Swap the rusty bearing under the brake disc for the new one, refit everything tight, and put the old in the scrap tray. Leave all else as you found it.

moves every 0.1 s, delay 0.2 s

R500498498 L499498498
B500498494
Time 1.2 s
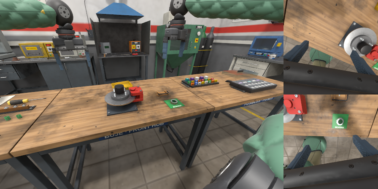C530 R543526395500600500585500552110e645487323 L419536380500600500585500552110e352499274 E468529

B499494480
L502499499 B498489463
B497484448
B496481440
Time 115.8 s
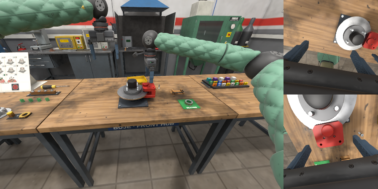C532 R512567403500600501488499599110e626531350 L452534395500600500600500510110e357504316 E494531

hold
hold
hold
R500502498
R500508498501500501500
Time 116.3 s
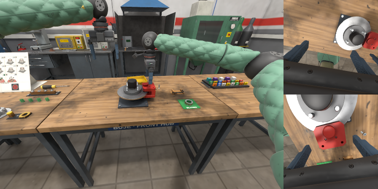C532 R512568402500600500491500600110e626531350 L452534395500600500600500510110e357504316 E494531

R500516499
R500520499
R500521499
R500517499e498509503
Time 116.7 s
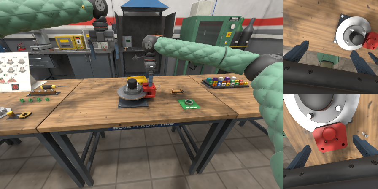C532 R512573402500600500491499600110e626533350 L452534395500600500600500510110e357504316 E494531

R500512499
R500508499
R500504499
hold
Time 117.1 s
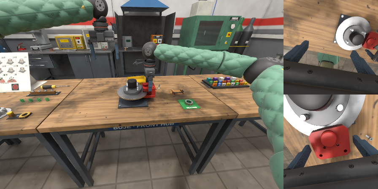C532 R512580402499600500491500600110e627537350 L452534395500600500600500510110e357504316 E494531

hold
R500499498500500500460
R500499498500500500460
R500498499500500500460
R500498499500500500490
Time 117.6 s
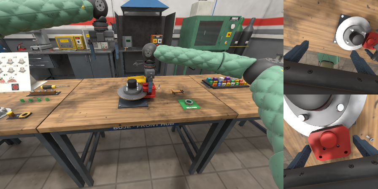C532 R512581402499600500491500600104e627537350 L452534395500600500600500510110e357504316 E494531

R500498499500500500490
R500498499500500500490
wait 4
R500493499
R500486499
R500475499
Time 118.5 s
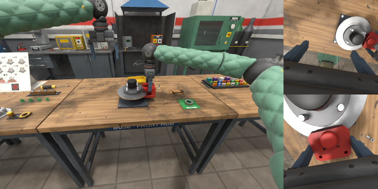C532 R512581402500600500491500600092e627537350 L452534395500600500600500510110e357504316 E494531

R500467498
R503467496e495488500
R508471494e501490497
R519480488e512496492
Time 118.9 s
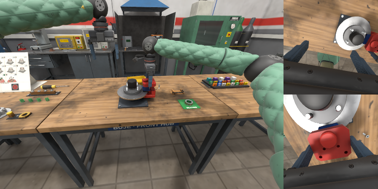C532 R512571401500600500491500600092e627534350 L452534395500600500600500510110e357504315 E494531

R528488481e523501486
R537500475e531507481
R540511473e534514479
R538523475e535519478
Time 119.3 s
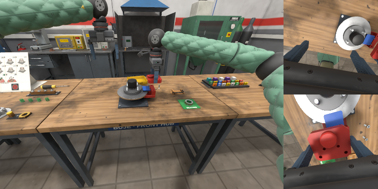C532 R521565396499600501491499600092e633530345 L452534395500600500600500510110e357503316 E494531

R533532478e529523481
R527540482499500499500e524523484
R519542486e517523489
R512543490e512522493
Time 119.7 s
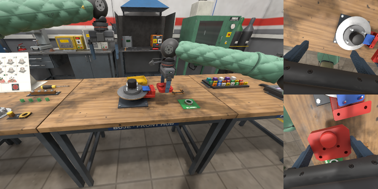C532 R536577386499600501491499600092e649537335 L452534395500600500600500510110e357504316 E494531

R507541493e508520496
R504531496
R501524497
R499515498
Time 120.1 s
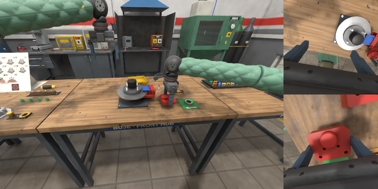C532 R541595383500600500491500600092e655545330 L452534395500600500600500510110e357504316 E494531

R499509499
R499503499
R500499499
hold
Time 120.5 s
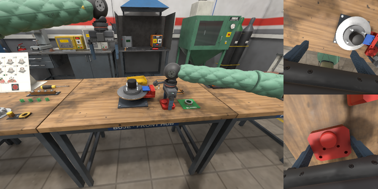C532 R541602382500600500491500600092e656549330 L452534395500600500600500510110e357504316 E494531

hold
R499500499500500500513
hold
hold
hold
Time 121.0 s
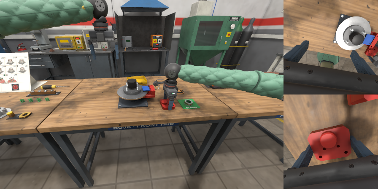C532 R541602382500600500491500600093e656550330 L452534396500600500600500510110e357504316 E494531

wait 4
R499498499
R498498499
hold
R499498499
hold
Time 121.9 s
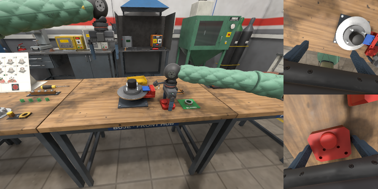C532 R541603382500600500491500600105e656550330 L452534396500600500600500510110e357504316 E494531

R500497499
R499493499
R499487499
R499477499
R499470499e494489504
R496469501e492487506
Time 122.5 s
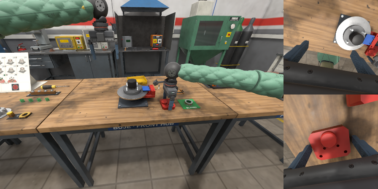C532 R541600382500600500491500600105e656549330 L452534395500600500600500510110e357504316 E494531

R492470503500500500473e487488510
R482471508e480489517
R472472514e470489525
R463475520e461489531
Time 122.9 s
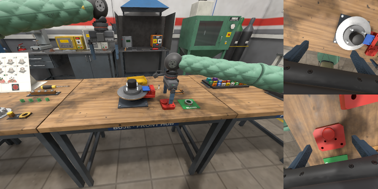C532 R540588383500600500491500600105e654543331 L452534396500600500600500510110e357504316 E494531

R458478523e457488532
R457482522
R458486522
R463494519
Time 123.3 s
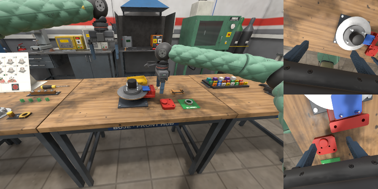C532 R526578391500600500491500600078e641537341 L452534396500600500600500510110e357504316 E494531

R470500516
R481504510
R490506505
R496504501
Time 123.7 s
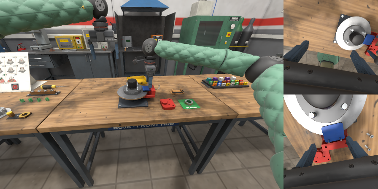C532 R511576400500600500491500600078e627535351 L452534395500600500600500510110e357504316 E494531

R499501499500500500500
hold
hold
hold
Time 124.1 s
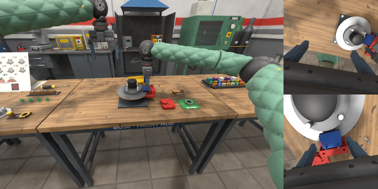C532 R508578401500600500491500600078e624536352 L452534395500600500600500510110e357504316 E494531

hold
R501499499
hold
R501499499
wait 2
